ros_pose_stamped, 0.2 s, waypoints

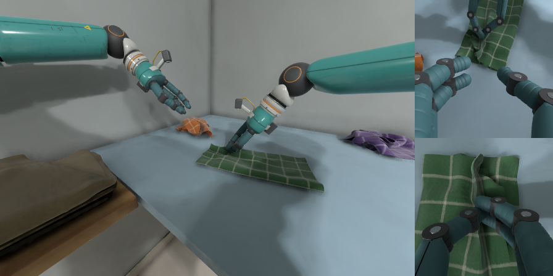R 582 7 -16, 8 56 -82, 99 -14 0, 0, tips 0 -3 145, 12 -2 146, -12 4 147. L 574 158 104, 0 -72 -70, -100 -6 5, 30, tips 0 24 145, 12 -23 147, -12 -22 147. Base. Head 10 22. Camera 193 16 173, 91 16 -38, 17 -98 0
right_pose: {position: {x: 0.5822, y: 0.0069, z: -0.0164}, orientation: {x: -0.722, y: -0.625, z: -0.223, w: 0.194}}
right_gripper: {position: 0.0000}
right_thumb: {thumb_x: 0.0000, thumb_y: -0.0033, thumb_z: 0.1450}
right_index: {index_x: 0.0115, index_y: -0.0022, index_z: 0.1455}
right_middle: {middle_x: -0.0115, middle_y: 0.0041, middle_z: 0.1473}
left_pose: {position: {x: 0.5740, y: 0.1581, z: 0.1044}, orientation: {x: 0.677, y: -0.625, z: 0.265, w: 0.284}}
left_gripper: {position: 0.0299}
left_thumb: {thumb_x: 0.0000, thumb_y: 0.0243, thumb_z: 0.1453}
left_index: {index_x: 0.0115, index_y: -0.0228, index_z: 0.1468}
left_middle: {middle_x: -0.0115, middle_y: -0.0224, middle_z: 0.1467}
base: {forward: 0.0000, left: 0.0000, turn_left: 0.000}
head: {pan: 0.174, tilt: 0.385}

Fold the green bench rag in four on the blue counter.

right_pose: {position: {x: 0.5807, y: 0.0066, z: -0.0124}, orientation: {x: -0.722, y: -0.625, z: -0.223, w: 0.195}}
right_thumb: {thumb_x: 0.0000, thumb_y: 0.0238, thumb_z: 0.1266}
right_index: {index_x: 0.0115, index_y: -0.0219, index_z: 0.1332}
right_middle: {middle_x: -0.0115, middle_y: -0.0205, middle_z: 0.1332}
left_pose: {position: {x: 0.5742, y: 0.1581, z: 0.1044}, orientation: {x: 0.677, y: -0.625, z: 0.265, w: 0.284}}
left_gripper: {position: 0.0297}
left_thumb: {thumb_x: 0.0000, thumb_y: 0.0241, thumb_z: 0.1459}
left_index: {index_x: 0.0115, index_y: -0.0227, index_z: 0.1468}
left_middle: {middle_x: -0.0115, middle_y: -0.0222, middle_z: 0.1469}
